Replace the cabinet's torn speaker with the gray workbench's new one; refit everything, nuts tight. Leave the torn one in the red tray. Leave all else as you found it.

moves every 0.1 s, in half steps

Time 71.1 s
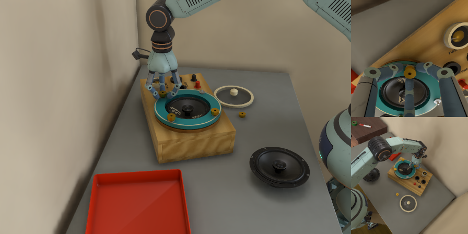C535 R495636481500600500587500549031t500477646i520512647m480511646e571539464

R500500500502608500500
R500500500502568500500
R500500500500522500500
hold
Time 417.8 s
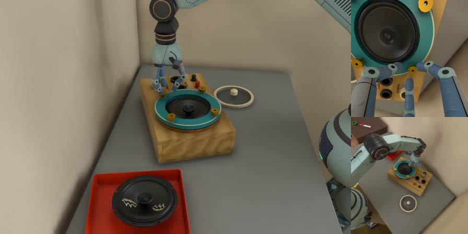C535 R496630480500600499401500510034t500475646i522512646m478512646e574534463

R484504510502466500500
hold
hold
hold
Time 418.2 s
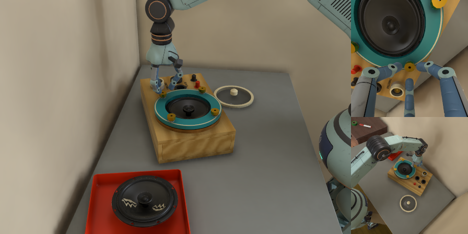C535 R494630481500600500400500495034t500475646i522512646m478512646e573537464

R500514500
R498528502
R498532502
R500526502
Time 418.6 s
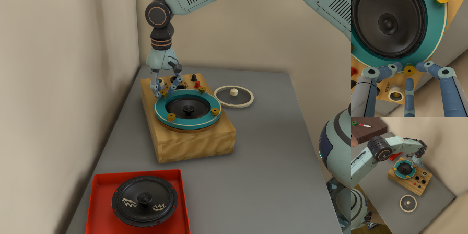C535 R494635482500600500400500495034t500475646i522512646m478512646e572539464

R500514500
R502506500
hold
R500500500
